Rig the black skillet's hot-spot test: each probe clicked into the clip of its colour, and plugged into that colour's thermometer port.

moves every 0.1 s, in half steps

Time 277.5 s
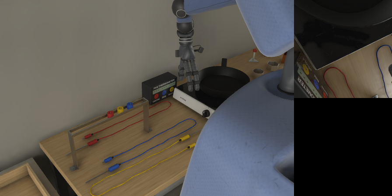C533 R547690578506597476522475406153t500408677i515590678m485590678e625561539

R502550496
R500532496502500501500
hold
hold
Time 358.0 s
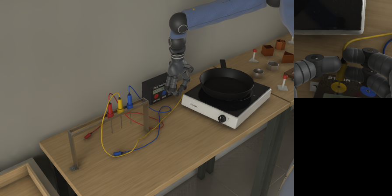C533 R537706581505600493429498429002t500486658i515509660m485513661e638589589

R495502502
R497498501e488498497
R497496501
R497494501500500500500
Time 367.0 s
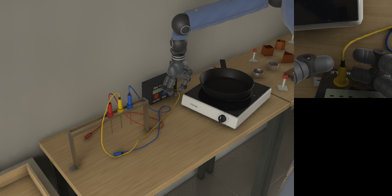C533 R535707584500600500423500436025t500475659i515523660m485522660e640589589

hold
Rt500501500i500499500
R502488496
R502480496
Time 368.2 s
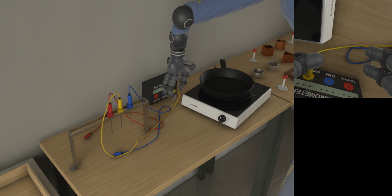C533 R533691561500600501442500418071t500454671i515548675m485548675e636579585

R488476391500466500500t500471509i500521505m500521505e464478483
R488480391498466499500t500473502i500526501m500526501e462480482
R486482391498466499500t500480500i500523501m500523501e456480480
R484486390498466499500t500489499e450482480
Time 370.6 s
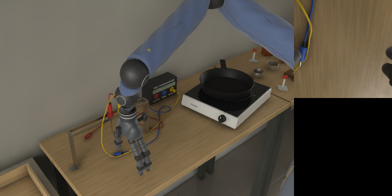C533 R484705470501600500562499422136t500420677i515579678m485578678e560573536

R469512522
R479506515
R491502507
hold
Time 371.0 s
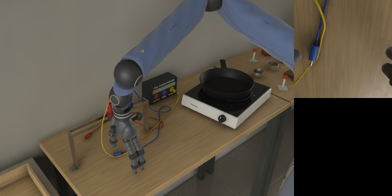C533 R480706474501600500562500422136t500420677i515579678m485578678e558576536

hold
hold
R499506493
R497512490e491508494
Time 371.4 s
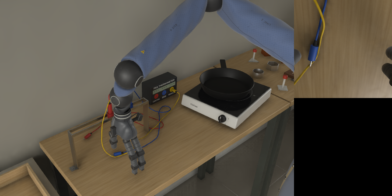C533 R480707473500600500562500421136t500420677i515579678m485578678e558576536

R499518491e490510494
R502518494t500502500i500498500m500498500
R504512495t500507501i500496501m500497501
R507502492t500504500i500497500m500498500
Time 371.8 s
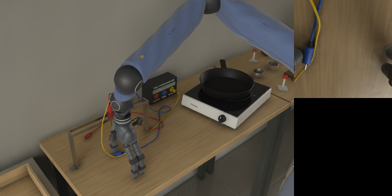C533 R480711472500600500562500421132t500422677i515577678m485577678e556578535

R510496487t500503500i500496500m500496500
R511496483t500506499i500493499m500493499
R512498481t500503501i500497500m500498500
R512498481t500514502i500490502m500491502
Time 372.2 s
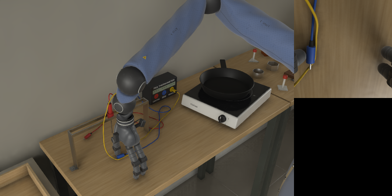C533 R482711469500600500562500421120t500428677i515571678m485571678e556577535

R512498481t500525501i500481502m500481502
R513498484t500529499i500478501m500477501
R510498487t500526497i500478499m500478499
R506498490t500524495i500479497m500478497
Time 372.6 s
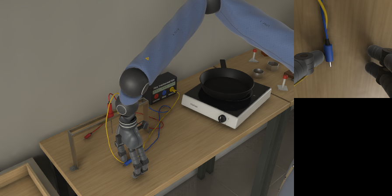C533 R485710466500600500562500421063t500461676i515546679m485546679e556577535

R502490494t500480499i500512498m500511498
R498482499t500489497i500500493m500499493
R496474505t500497491i500493482m500493482
R495472507t500514484i500487485m500487485
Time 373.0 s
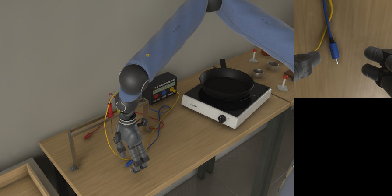C533 R484707467500600500562500421059t500457670i515538667m485538667e557576535

R494482509t500513486i500488489m500488489
R494494510t500508491i500489496m500489496
R495502513t500504497i500489498m500490498e503500503
R496502516t500503499i500494499
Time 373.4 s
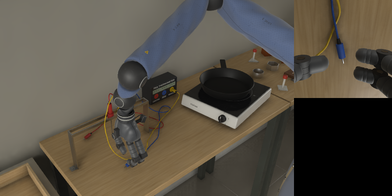C533 R483706470500600500562500421036t500468658i515526660m485526660e558575535

R494502519t500504500i500495499m500495499
R494502521t500506501i500497500m500497500
R494502521t500503500i500500499m500500499
R494502521t500506498i500497499m500497499
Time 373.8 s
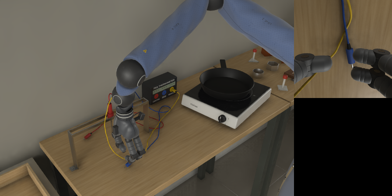C533 R481707475500600500562500422028t500473659i515523660m485523660e559575537

R495500513t500502500i500499500m500499500
Rt500504498i500496499m500496499
Rt500509496i500492497m500492497
R502498496t500500501i500501501m500501501
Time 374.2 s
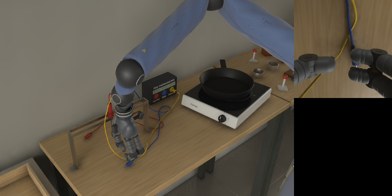C533 R481707476500600500562500421015t500480655i515518658m485518658e560575538

R502500496502498501500
R505504489502488501500m500505502
R508508481500476500500
R509512478500468500500
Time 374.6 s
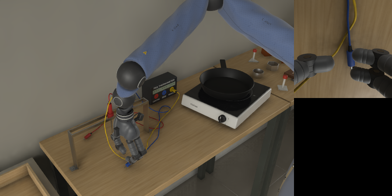C533 R482709474500600500571500430024t500476659i515522660m485522660e559575537

R512514477499466502500
R511514479499472502500e493500491
R508516486500480500500
R502516490500490500500
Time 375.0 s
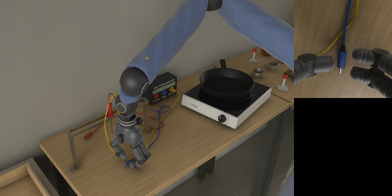C533 R484712471500600500583501444024t500476659i515522660m485522660e558575534

R500520496500496500500
R500516500
R504512502
R507506505
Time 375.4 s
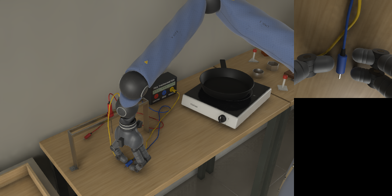C533 R484716471499600500583501445024t500476659i515522660m485522660e557577535

R510502508
R509500510
R507500509
R505502504i500501500
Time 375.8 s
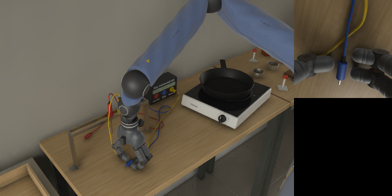C533 R485716473499600500583501445024t500476659i515522660m485522660e558577537

R502504501
Rt500505500i500496500m500496500
hold
Rm500496500
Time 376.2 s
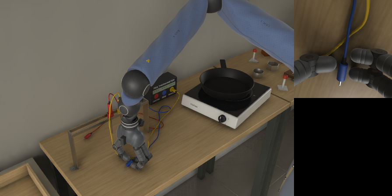C533 R485716474499600500583501445018t500479658i515520659m485520659e558577537

Rt500503501i500496501m500496501
Ri500496501m500496501
Rt500503501i500496501m500496501
Rt500504500i500495500m500495500
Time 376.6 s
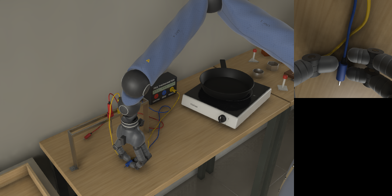C533 R485716474499600500583501445011t500482659i515515660m485515660e558577537

Rt500504500i500495500m500495500
Rt500499500i500495500m500500499
Ri500495500m500501500
Ri500495500
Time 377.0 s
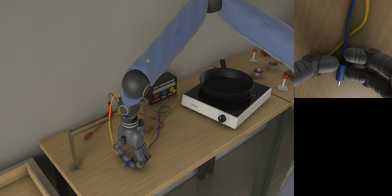C533 R485716474499600500583501445008t500482658i515511660m485514660e558577537

R500504496i500495500
Ri500495500
Rt500504498i500498499m500497499
Rt500513494i500492495m500491496
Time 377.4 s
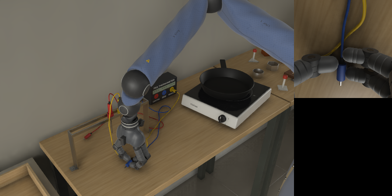C533 R485716474500600500583501445007t500482658i515509660m485514660e558577537

Rt500520489i500486491m500485492
Rt500520487i500484490m500484491
Rt500519488m500483491
Ri500484491
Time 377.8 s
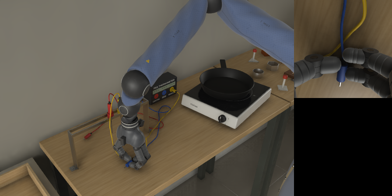C533 R485716474500600500583500445003t500486657i515508659m485513659e558578537

hold
hold
R501492498
R506482496502502501500
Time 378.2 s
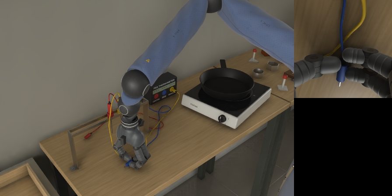C533 R485715474499600500583501444003t500486657i515508659m485513659e558577537

R535466493503510499500t500517489
R566454492503518497500t500515492i500487493m500487493e533466515
R585446502504530495500t500514492e543462522
R591444515507540492500t500516490i500486492m500485492e547464528
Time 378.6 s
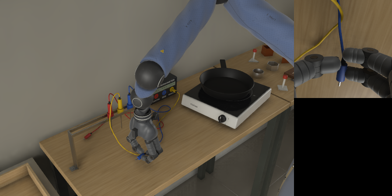C533 R497707474501600503575501434003t500485657i515508660m485513660e565570540

R590446528507544492500t500518488i500484490m500483491e552468532
R586448539507544492500t500519488i500483490e557468534
R578448553509544493500m500483490e562470534
R570450567510544491500e564474535
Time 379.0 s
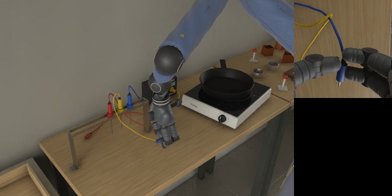C533 R517695485507599508547504412003t500486657i515508660m485513660e578563548

R556456579510544491500e562478534
R546462590511544494500e558484532
R534472596513544495500e552470515
R528482602513544495500e545462501
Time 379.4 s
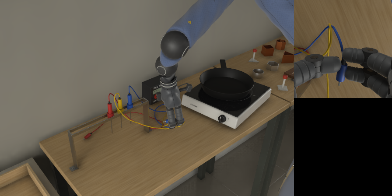C533 R526689502513599511520508402002t500486657i515508660m485513660e592557554

R521490603515544495500e535478505
R515498606516544498500e526500517
R513508607516542498500e518514520
R511514606516542498500e510520519
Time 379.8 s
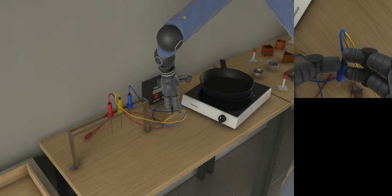C533 R530689528520597516484519403002t500486657i515508660m485513660e599555557

R507520604518542499500e501526518
R506526602520542499500e494530519
R505532599520542499500e490534520
R503536598521542502500e486536518
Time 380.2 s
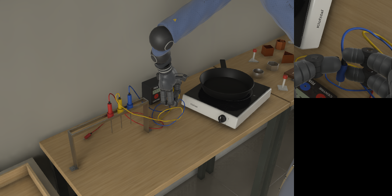C533 R531695551526594520455530416002t500486657i515508660m485513660e600561562

R503536594521540502500e483538515
R502534585521538502500e480538511
R502528570519532501500
R501522550514522502500
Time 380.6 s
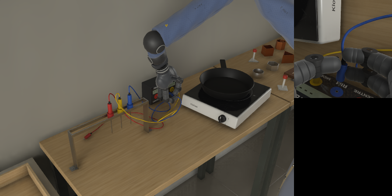C533 R531702567531592524436539433002t500486657i515508660m485513660e597567564

R499510523508510501500
R500502506t500518489m500483491
R501498498502500501500t500515491i500487492m500486492
R502498496502500501500t500514492i500488493m500487493
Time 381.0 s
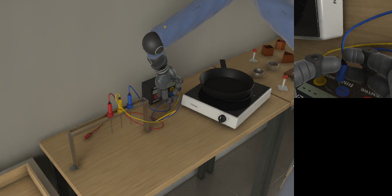C533 R531704571532591525433541438003t500486657i515508660m485513660e596569565

hold
R499496497
R494498500498500499500
R488500502497498497500
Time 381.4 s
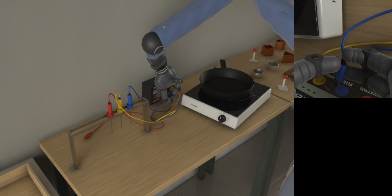C533 R530704571532591525433540437003t500485658i515508660m485513660e596569565

R487504505495498496500
R488502508495498496500
R494504509
R497506507
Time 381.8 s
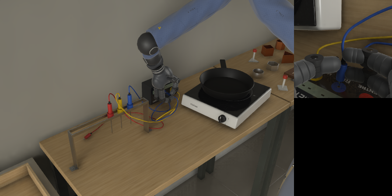C533 R528706573534591523435540435003t500485658i515508660m485513660e593571564

R498506506500500500500
R498506506
R498504506
R497498503
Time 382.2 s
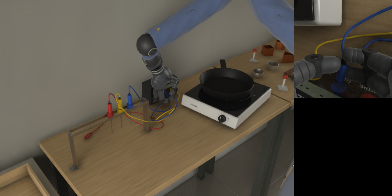C533 R527707575534591523435540435003t500485658i515508660m485513660e592573564

hold
R498494499
R498496499
hold
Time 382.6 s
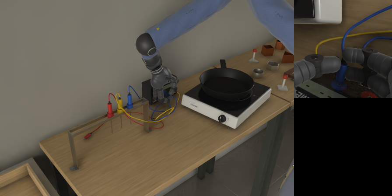C533 R527707575534591523435540435003t500485658i515508660m485513660e591573564

hold
R497496503
R492496510
R488496513t500515491i500487492m500486492
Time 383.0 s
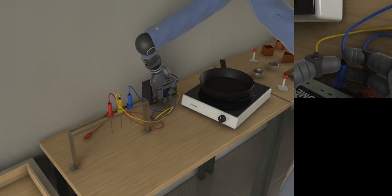C533 R526707576534591523435540435003t500485658i515508660m485513660e591573564

R488496513t500517489i500485491m500484491e487504495
R488496513t500519488i500484490m500483490
R488496513t500520487i500483489m500482489
R488498513
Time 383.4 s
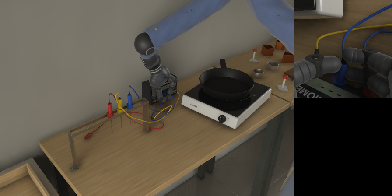C533 R525707577534591523435540435002t500486658i515508660m485513661e590573563

hold
hold
hold
R495494502
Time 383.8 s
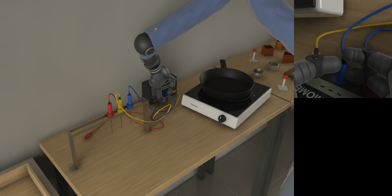C533 R525707577534591523435540435002t500486658i515508660m485513660e590574563

R499494497
R500494496
R500494494
hold
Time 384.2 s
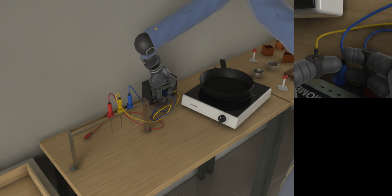C533 R525707577534591523435540435002t500486658i515508660m485513660e590573564

hold
R502494494t500518489i500484491m500483491
Rt500519487i500483489m500482489
hold
R503496493t500520487m500481489
hold
